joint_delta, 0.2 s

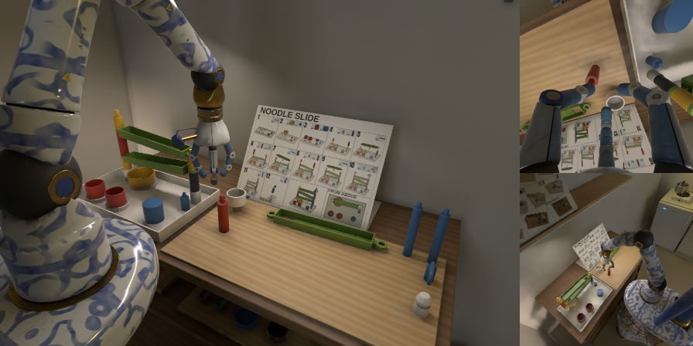R joints -8 21 -10 117 7 42 -46, 461 4 166, 1 2 -100, 77 64 2, 39, tips 0 -28 146, 24 14 146, -24 14 146. Torso joints 572. Base. Camera -151 -484 554, 78 45 -44, 50 -87 0

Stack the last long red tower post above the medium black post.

R529521496513500470466499t500501500i500500500m500500500 B500500500
